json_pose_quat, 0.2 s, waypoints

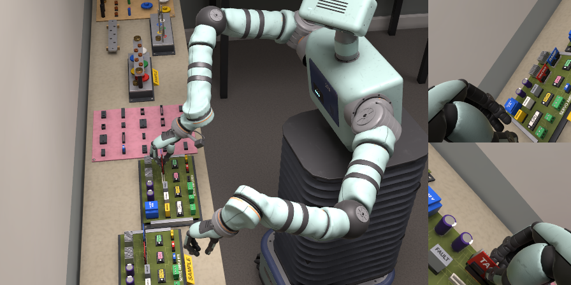R 606 -28 894, 7 -2 -100, 98 -19 7, 0, tips 13 36 104, 20 45 105, 5 46 105. L 618 417 1023, 0 0 -100, -90 44 0, 10, tips 13 -28 105, 18 -51 105, 4 -51 106. Base. Camera 868 1273 2160, -23 -71 -67, -95 31 0
{"right": {"position": [0.606, -0.028, 0.894], "rotation": [0.029, 0.771, 0.636, 0.021], "gripper": 0.000, "thumb": [0.013, 0.036, 0.104], "index": [0.020, 0.045, 0.105], "middle": [0.005, 0.046, 0.105]}, "left": {"position": [0.618, 0.417, 1.023], "rotation": [0.001, 0.531, -0.848, 0.001], "gripper": 0.010, "thumb": [0.013, -0.028, 0.105], "index": [0.018, -0.051, 0.105], "middle": [0.004, -0.051, 0.106]}, "base": [0.000, 0.000, 0.000]}

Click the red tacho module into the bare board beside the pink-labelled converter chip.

{"right": {"position": [0.607, -0.029, 0.873], "rotation": [0.029, 0.770, 0.637, 0.025], "thumb": [0.015, 0.048, 0.099], "index": [0.019, 0.040, 0.102], "middle": [0.005, 0.040, 0.102]}, "left": {"position": [0.618, 0.417, 1.024], "index": [0.018, -0.051, 0.106]}}
